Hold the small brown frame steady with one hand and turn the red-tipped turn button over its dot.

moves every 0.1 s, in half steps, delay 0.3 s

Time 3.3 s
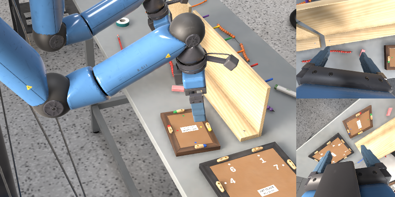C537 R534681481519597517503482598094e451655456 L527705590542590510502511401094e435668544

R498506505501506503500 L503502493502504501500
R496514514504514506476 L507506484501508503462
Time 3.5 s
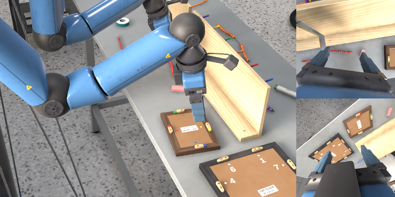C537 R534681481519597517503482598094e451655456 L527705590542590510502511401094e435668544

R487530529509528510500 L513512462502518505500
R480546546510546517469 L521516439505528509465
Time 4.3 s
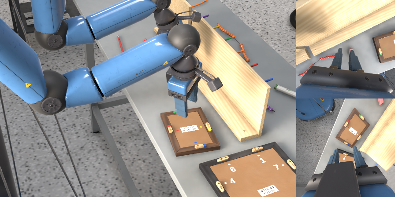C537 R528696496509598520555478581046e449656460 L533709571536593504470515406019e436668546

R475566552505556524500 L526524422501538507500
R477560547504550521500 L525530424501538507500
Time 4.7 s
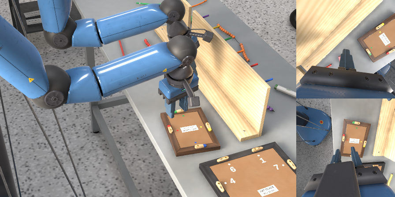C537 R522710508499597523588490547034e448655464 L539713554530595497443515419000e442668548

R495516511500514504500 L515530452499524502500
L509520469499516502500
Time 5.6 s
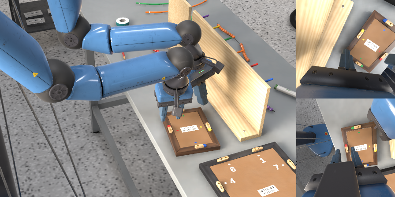C537 R519719515494597525598500522034e450653468 L545723536524597490421513441000e451668547

R501526503 L502524501
R501534503500500500490 L502526501498500499500
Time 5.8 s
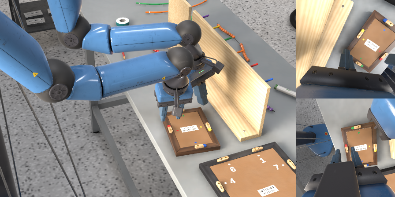C537 R519719515494597525598500522034e450653467 L545723536524597490420513441000e451668547

R502536501 L500522500
R500530500 L500516500
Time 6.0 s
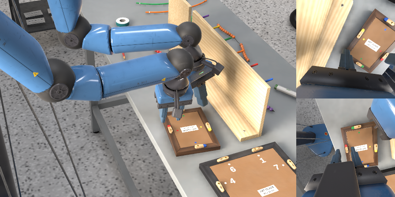C537 R519721515494597525598500522034e450653468 L545725536524597490420513441000e452668547

R500522500 L500514500
R500514500 L498516499
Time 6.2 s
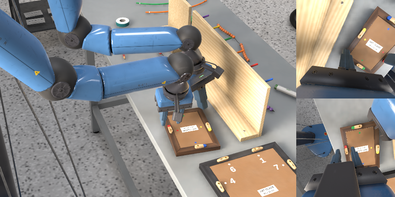C537 R519725516494597525598500522034e451652468 L546728536524597489420513441000e452668547

L498516499
hold
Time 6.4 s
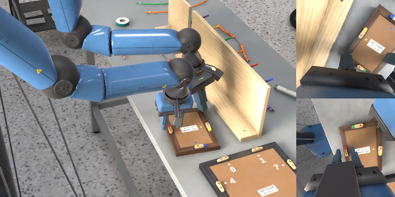C537 R519729516494597525598500522024e453651469 L546730536524596489420513441000e452668547

R503502499500500500476
hold
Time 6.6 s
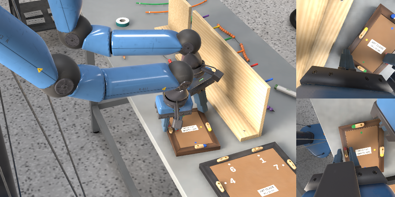C537 R519730516494597525598500522024e453651469 L546731536524596489420513441000e452668547

hold
hold
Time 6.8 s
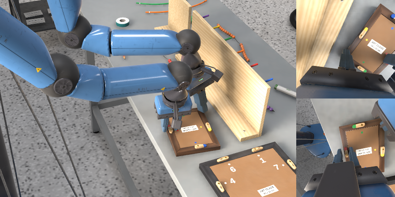C537 R519730516495597525598500522024e453651469 L546731536525596489420514441000e452668547

hold
hold
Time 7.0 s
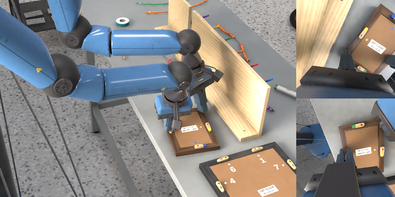C537 R519730516495597525598500522009e453651469 L546731536524596489420513441000e452668547

R503504499499508502500
R503504499499518502500
R505504498499534502500
R505504498499548502500
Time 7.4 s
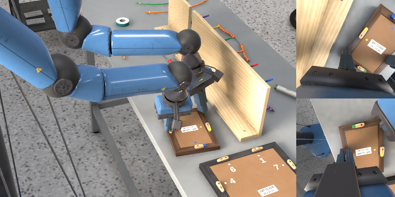C537 R519730516495597525598499522009e453651469 L546731536524596489420513441000e452668547

R505504498500554500500
R505504498500554500500
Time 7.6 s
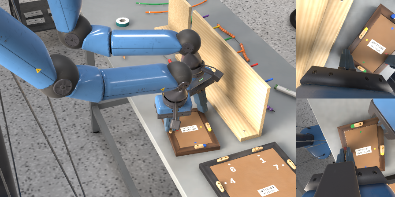C537 R519730516496597526599500515009e452651469 L546731536524596489420513441000e452668547

R506504496499554502500
R506504496499556502500
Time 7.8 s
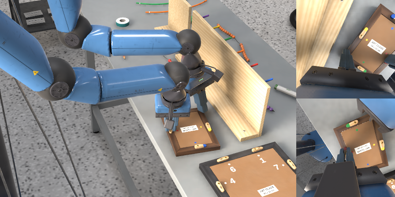C537 R520730516500597526600500498009e450653468 L546731536524596489420513441000e452668547

R504504495499556502500
R504504495499554502500
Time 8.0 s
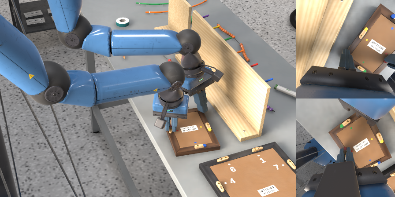C537 R521730516506597525597499478009e447655467 L546731536524596489420513441000e452668547

R504504495499554502500
R502504495499556502500
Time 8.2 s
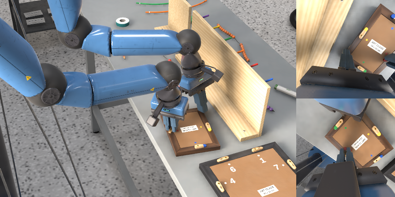C537 R521730516511597524591500458009e445656467 L546731536524596489420513441000e452668547

R502504495499556502500
R502504495499556502500
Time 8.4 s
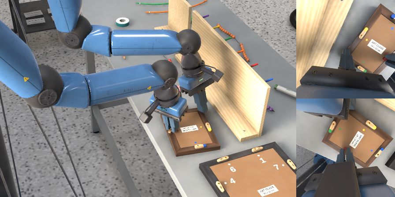C537 R522730515516597521580500440009e443657467 L546731536524596489420513441000e452668547

R501504494501556503500
R501504494501552503500
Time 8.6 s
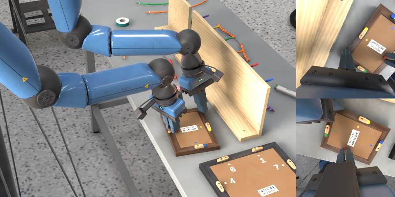C537 R522730515520597517566500425009e442658467 L546731536524596489420513441000e452668547

R500504496499538502500
R499504497499524502500
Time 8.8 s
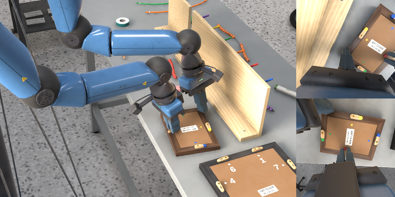C537 R522730514523597512549500413009e442658468 L546731536524596489420513441000e452668547

R499504497499514502500
hold
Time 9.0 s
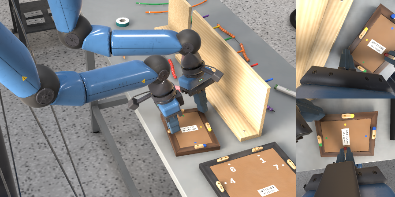C537 R523730514525597508531500405009e441658469 L546731536524596489420513441000e452668547

hold
R502502501500500500500
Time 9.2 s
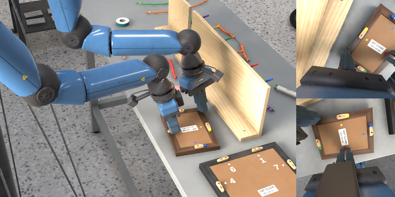C537 R523730514525597506521500402009e441657469 L546731536524596489420513441000e452668547

hold
hold
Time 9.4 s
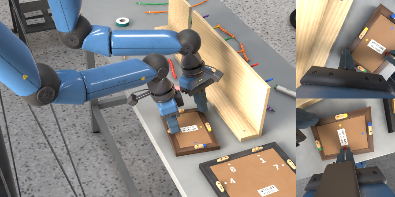C537 R523730514526597505519500402009e441657469 L546731536524596489420513441000e452668547

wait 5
R502502501500500500513
hold
hold
hold
R504500500500500500540
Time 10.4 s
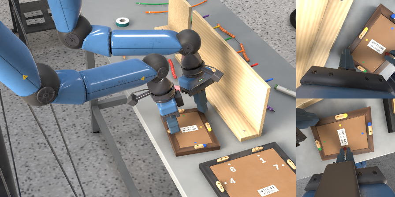C537 R523730514526596505519500402009e441657469 L546731536524596489420513441000e452668547

R503496499500500500540 L498508499
R500492500499500502540 L498498499499500502540
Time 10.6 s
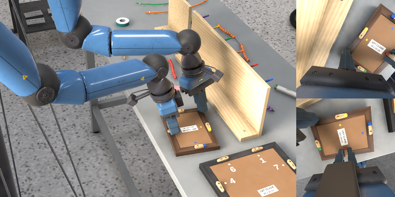C537 R523731514526596505519500402022e441657469 L546731536524596489420513441000e452668547

R498484499499500502540 L497486501499500502540
R496474498500500500532 L497472501500500500540
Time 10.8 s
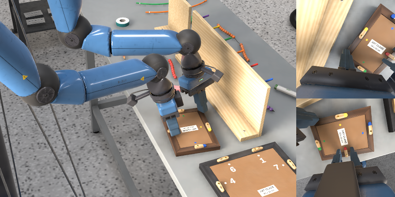C537 R523730513526596505519500402036e441657469 L546731536524596489420513441000e452668547

R487464494 L487458501501500498540
R477452488 L473448501500500500540
